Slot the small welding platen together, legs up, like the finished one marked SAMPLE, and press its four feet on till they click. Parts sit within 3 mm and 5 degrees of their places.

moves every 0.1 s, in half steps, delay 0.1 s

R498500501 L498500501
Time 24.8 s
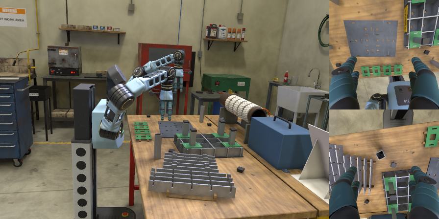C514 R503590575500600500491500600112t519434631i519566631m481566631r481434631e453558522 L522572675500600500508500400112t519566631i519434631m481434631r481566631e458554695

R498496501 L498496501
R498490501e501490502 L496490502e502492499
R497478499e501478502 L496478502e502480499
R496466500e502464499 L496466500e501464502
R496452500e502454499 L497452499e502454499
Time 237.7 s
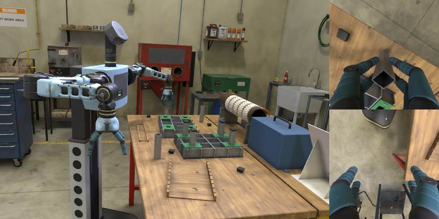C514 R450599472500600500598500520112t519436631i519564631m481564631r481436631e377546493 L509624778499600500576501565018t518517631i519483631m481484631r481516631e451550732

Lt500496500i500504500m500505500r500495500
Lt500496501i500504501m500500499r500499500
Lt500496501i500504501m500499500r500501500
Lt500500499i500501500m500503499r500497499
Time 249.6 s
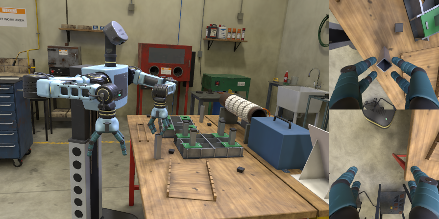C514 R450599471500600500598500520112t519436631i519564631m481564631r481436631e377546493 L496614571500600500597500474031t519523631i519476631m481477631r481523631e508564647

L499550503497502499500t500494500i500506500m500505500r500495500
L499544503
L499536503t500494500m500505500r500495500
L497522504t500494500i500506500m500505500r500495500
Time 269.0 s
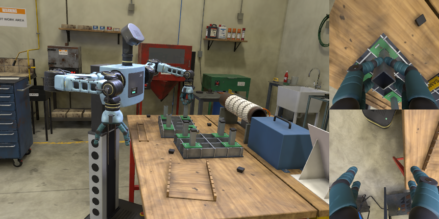C514 R450599497500600500600500506112t519436631i519564631m481564631r481436631e380546528 L545609730499600500577501436000t520507629i519491630m481489630r481509630e475544756

L498508501
Li501536472m501536472r501463471
hold
hold
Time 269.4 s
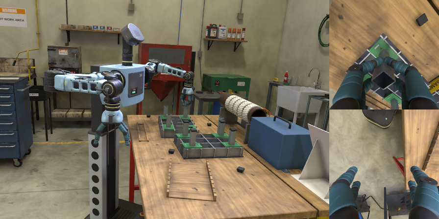C514 R450599497500600500600500506112t519436631i519564631m481564631r481436631e380546528 L545611730499600500577501436000t520507629i519491630m481489630r481509630e475544756

L498512501
L498524501i501536473m501536473r501463472
L498540501
L500546500e507510501
L498546501
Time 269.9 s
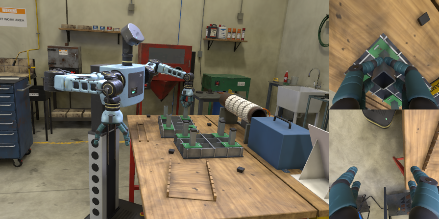C514 R450599497500600500600500506112t519436631i519564631m481564631r481436631e380546528 L545614730499600500577501436000t520507629i519491630m481489630r481509630e476544756

L500540500t498479488i501536473m501536473r501463472
L497532499i501536473m501536473r501463472
L498524501i501536473m501536473r501463472
L498514501i501536473m501536473r501463472
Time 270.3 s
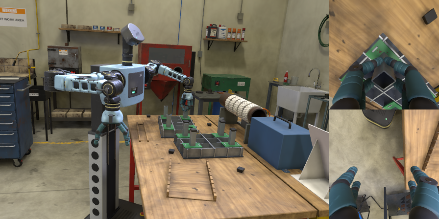C514 R450599497500600500600500506112t519436631i519564631m481564631r481436631e380546528 L546621730499600500577501436000t520507629i519491630m481489630r481509630e478545756

L498506501i501536472m501536472r501463471
Li501536472m501536472r501463471
Li501536473m501536473r501463472
Li501536473m501536473r501463472
Li501536472m501536472r501463471
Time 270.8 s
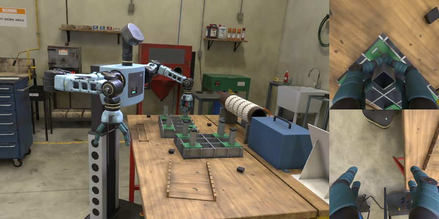C514 R450599497500600500600500506112t519436631i519564631m481564631r481436631e380546528 L545623730499600500577501436000t520507629i519491630m481489630r481509630e478545756

Lt499489495i501520489m501521489r501479489
L500498500t500501500i500500501m500500501r500500501
Lt500502500i500498500m500498500r500502500
L500498500t500504500i500496500m500496500r500504500
L500490500t499509500i500492499m500492499r500508499
L498476501t499511501i500491500m500491500r500509500
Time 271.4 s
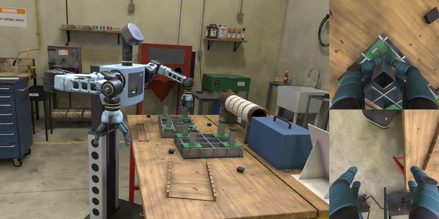C514 R450599497500600500600500506112t519436631i519564631m481564631r481436631e380546528 L546623730499600500577501436010t520512630i519486630m481484630r481514631e478545756

L497450499m500492500
L497424499m500498501
L513408485498494501500
L536410463498486501500
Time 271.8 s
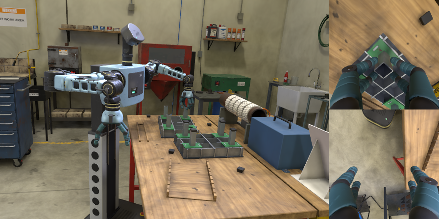C514 R450599497500600500600500506112t519436631i519564631m481564631r481436631e380546528 L546615729499600500577501436025t519520631i519480631m481478631r481521631e476544756

L561430437500476500500m500500501
L582458416500468500500t500501500m500499500
L594482404500462500500i500499500r500501500
L600494399500462500500
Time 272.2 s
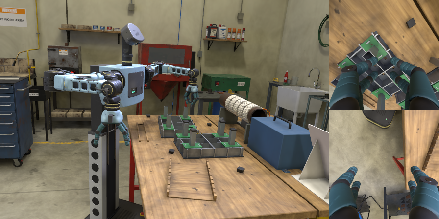C514 R449599497500600500600500506112t519436631i519564631m481564631r481436631e380546528 L555604720499600500585501447026t519521631i519479631m481478631r481521631e485546755

L598500395500460500500t500501500r500501500
L598500395501460497500i500499500
L598500395501460497500m500499500r500501500e617534420
L598500395501460497500e608524411
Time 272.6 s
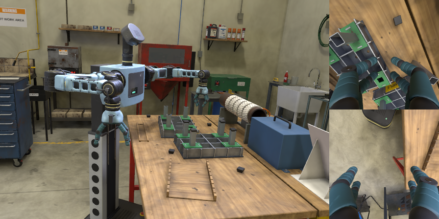C514 R450599497500600500600500506112t519436631i519564631m481564631r481436631e380546528 L571604703499600500594501467028t519522631i519478631m481478631r481522631e506554747

L598500395501460497500t500501500i500499500m500499500r500501500
L599500397500460496500
L596500399500462496500i500499500m500499500r500501500
L592502405500464496500
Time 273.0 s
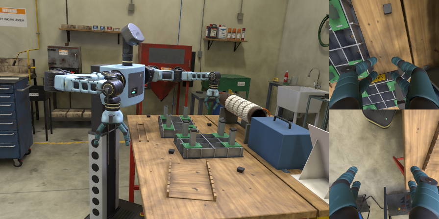C514 R450599497500600500600500506112t519436631i519564631m481564631r481436631e380546528 L587604687498600500599501489030t519523631i519477631m481477631r481523631e523557731

L578508418501470497500t500501500i500499500r500501500
L560520436503476496500
L541530456502484495500
L525534477500490496500
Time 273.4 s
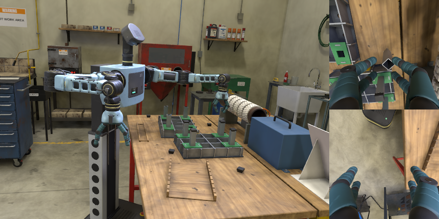C514 R450599496500600500600500506112t519436631i519564631m481564631r481436631e380546528 L600606674498600500600502505031t519524631i519476631m481476631r481524631e533558713

L513530489
hold
hold
L499502503
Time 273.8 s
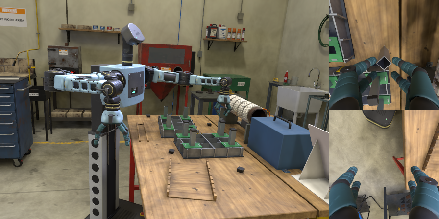C514 R450599497500600500600500506112t519436631i519564631m481564631r481436631e380546528 L602610671500600500600500508032t519524631i519476631m481476631r481524631e535560708

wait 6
L499498503
hold
hold
hold
hold
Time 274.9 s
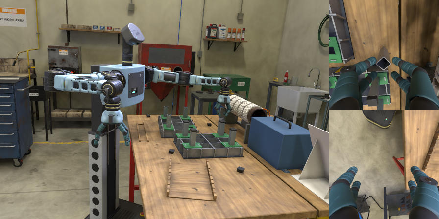C514 R450599497500600500600500506112t519436631i519564631m481564631r481436631e380546528 L602611671500600500600500508032t519524631i519476631m481476631r481524631e535560708

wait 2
L496512502
L494524501
L494538501
L496546500
L498548501
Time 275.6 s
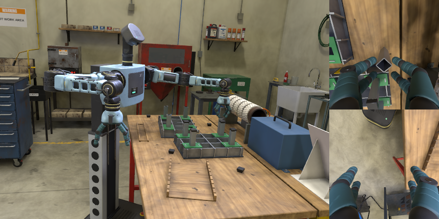C514 R450599497500600500600500506112t519436631i519564631m481564631r481436631e380546528 L602614671500600500600500508032t519524631i519476631m481476631r481524631e534561708

L498550501t500496500i500504500m500505500r500495500
L499544503
L497536504t500496500i500504500m500505500r500495500
L497524504t500496500i500504500m500505500r500495500
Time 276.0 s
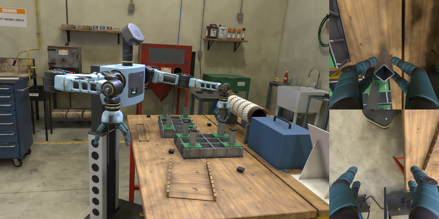C514 R450599497500600500600500506112t519436631i519564631m481564631r481436631e380546528 L602622671500600500600500508027t519521631i519479631m481479631r481521631e534564707

Lt500496500i500504500m500505500r500495500
Lt500496500i500504500m500505500r500495500
L498500501t500496500i500504500m500505500r500495500
Lt500496500i500504500m500505500r500495500
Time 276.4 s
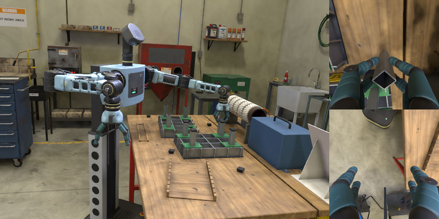C514 R450599497500600500600500506112t519436631i519564631m481564631r481436631e380546528 L602625671500600500600500508018t519517631i519483631m481485631r481516631e534565707

Lt500496500i500504500m500501500r500499500
Lt500496501i500504501r500501500
Lt500496500i500504500
Lt500501500i500505500
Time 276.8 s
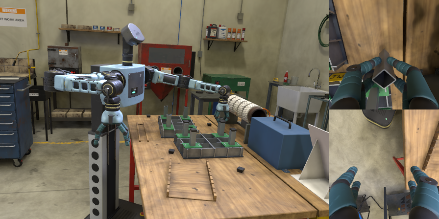C514 R450599497500600500600500506112t519436631i519564631m481564631r481436631e380546528 L602625671500600500600500508009t519512631i519487631m481487632r481514631e534565707

L497496504t500495498i500508497m500509497r500491497
L496484502t500484492i500522488m500525487r500475488
L492466502500502500500t500474485i500534476m500537475r500463476
L476446500500510500500t499474483i500537472m500538471r500461472
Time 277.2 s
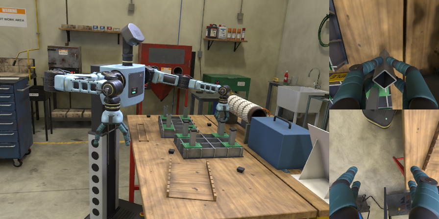C514 R450599497500600500600500506112t519436631i519564631m481564631r481436631e380546528 L602624671500600500600500508002t519509630i519491630m481490630r481511631e534565708

L455436499500518500500m500537472
L430434498500530500500t498477486
L409440499500538500500
L395446499501544502500
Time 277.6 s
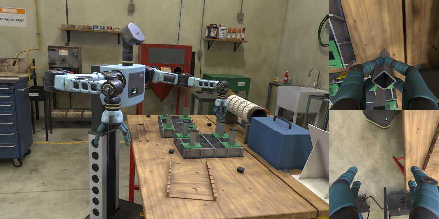C514 R450599497500600500600500506112t519436631i519564631m481564631r481436631e380546528 L597616671501600500600499500000t520507629i519492630m481491630r481510630e532562714

L388452498501546502500
L388454498501548502500
L387454496501548502500
L388456498499548503500
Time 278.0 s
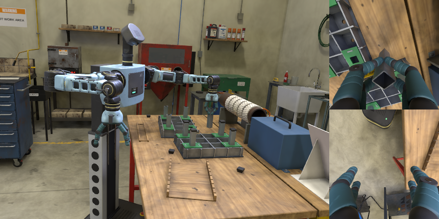C514 R450599497500600500600500506112t519436631i519564631m481564631r481436631e380546528 L580608671502600501597499476000t520507629i519492630m481490630r481510630e526560726

L387462496500548504500
L391470499500546504500
L399480497501544502500
L418500500501536502500
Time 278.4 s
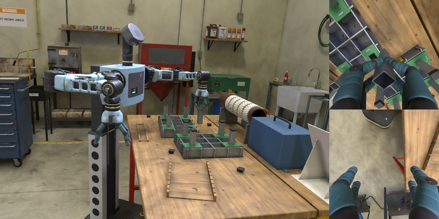C514 R450599497500600500600500506112t519436631i519564631m481564631r481436631e380546528 L560601670501600500586499449000t520507629i519492630m481491630r481510630e519557735

L437520499501526502500
L462532500499516503500
L479532501
L489522501
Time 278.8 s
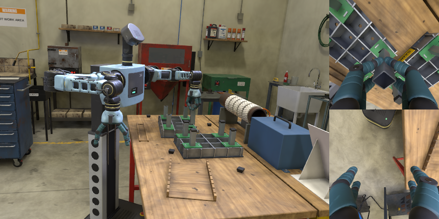C514 R450599497500600500600500506112t519436631i519564631m481564631r481436631e380546528 L551603670501600501578499438000t520507629i519492630m481491630r481510630e517558737

hold
hold
L498498501
hold
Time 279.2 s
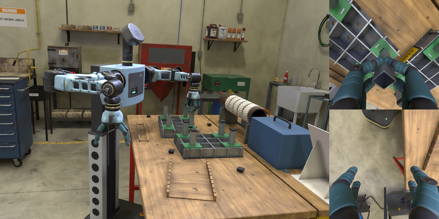C514 R450599497500600500600500506112t519436631i519564631m481564631r481436631e380546528 L550606670501600500577500436000t520507629i519492630m481491630r481510630e516558738

hold
hold
Lt498478487i501536472m501537472r501463472
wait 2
L499504503499504503500
L500512504498506505500
L500516504
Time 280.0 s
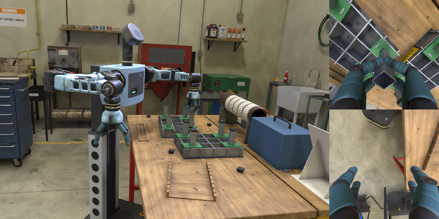C514 R450599497500600500600500506112t519436631i519564631m481564631r481436631e380546528 L550607670500600500577500436000t520507629i519492630m481491630r481510630e516558738

L500516504
L499516503
L499514503498500501500
L498510501
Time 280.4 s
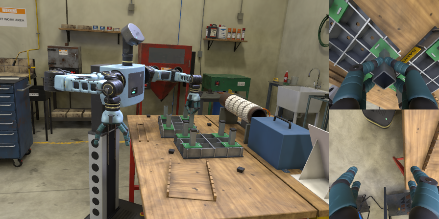C514 R450599497500600500600500506112t519436631i519564631m481564631r481436631e380546528 L551610670498600499575501434000t520507629i519492630m481491630r481510630e516559738

Li501536472m501537471r501463471
hold
hold
hold
L498510501
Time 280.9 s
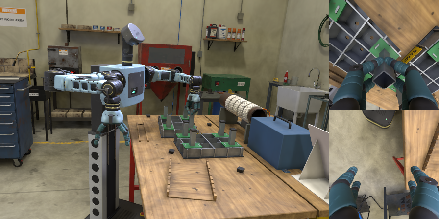C514 R450599497500600500600500506112t519436631i519564631m481564631r481436631e380546528 L551611670498600499575501434000t520507629i519492630m481491630r481510630e516559738

L498524501
L498538501
L499546503
L499546503
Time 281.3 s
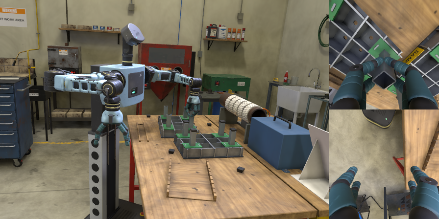C514 R450599497500600500600500506112t519436631i519564631m481564631r481436631e380546528 L551615670497600499575501434000t520507629i519492630m481491630r481510630e516560738

L499542503
L496534502t498479488i501536472m501537471r501463471
L496524502i501536472m501537471r501463471
L498514501i501536472m501537471r501463471
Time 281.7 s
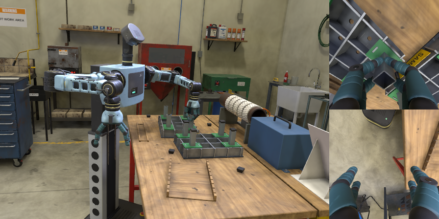C514 R450599497500600500600500506112t519436631i519564631m481564631r481436631e380546528 L551622670497600499575501434000t520507629i519492630m481491630r481510630e516562738

Li501536472m501537472r501463471
Li501536472m501537472r501463471
Li501536472m501537471r501463471
Li501536472m501537471r501463471
Li501536472m501537471r501463471
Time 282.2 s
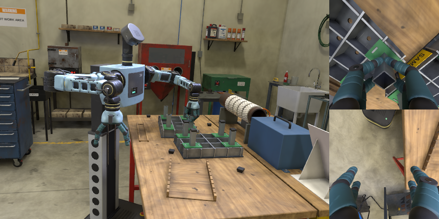C514 R450599497500600500600500506112t519436631i519564631m481564631r481436631e380546528 L551623670498600499575501434000t520507629i519492630m481491630r481510630e516562738

Lt499489494i501520488m501521488r501478488
L498498501t500501500i500501500m500500501r500501500
Lt500502500i500498500m500498500r500502500
Lt500504500i500496500m500496500r500504500
L499490503t499508501i500491500m500492500r500507500
L499476503t499510501i500490500m500491500r500508500
L499450503i500491500m500492500r500506500
